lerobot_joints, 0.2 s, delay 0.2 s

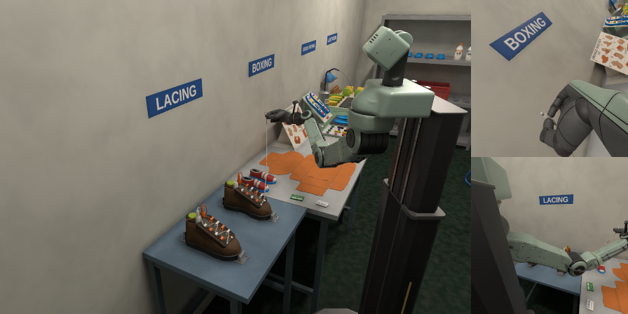R joints 84 50 60 60 -54 33, 377 -793 384, 99 -1 -15, -3 -99 -11, 0, tips 25 43 129, 25 67 130, 8 54 76, -13 51 68. Torso joints 654. Base. Camera 508 1066 1002, 2 -90 -43, -100 -2 -1
{"j1.pos": 83.9, "j2.pos": 49.9, "j3.pos": 59.5, "j4.pos": 60.1, "j5.pos": -54.1, "j6.pos": 33.3, "grip.pos": 0, "thumb_x.pos": 24.7, "thumb_y.pos": 43.4, "thumb_z.pos": 128.6, "index_x.pos": 24.7, "index_y.pos": 66.7, "index_z.pos": 130.4, "middle_x.pos": 8.2, "middle_y.pos": 54.1, "middle_z.pos": 75.9, "ring_x.pos": -13.4, "ring_y.pos": 51.3, "ring_z.pos": 68.0, "t1.pos": 653.8, "forward.pos": 0.0, "left.pos": 0.0, "turn_left.pos": 0.0}

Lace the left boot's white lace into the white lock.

{"j1.pos": 77.5, "j2.pos": 56.0, "j3.pos": 42.5, "j4.pos": 47.8, "j5.pos": -37.6, "j6.pos": 42.2, "grip.pos": 0, "thumb_x.pos": 26.0, "thumb_y.pos": 56.5, "thumb_z.pos": 121.9, "index_x.pos": 27.6, "index_y.pos": 53.6, "index_z.pos": 122.3, "middle_x.pos": 8.2, "middle_y.pos": 54.2, "middle_z.pos": 76.4, "ring_x.pos": -13.3, "ring_y.pos": 51.3, "ring_z.pos": 67.9, "t1.pos": 653.8, "forward.pos": 0.2, "left.pos": 0.0, "turn_left.pos": 0.0}
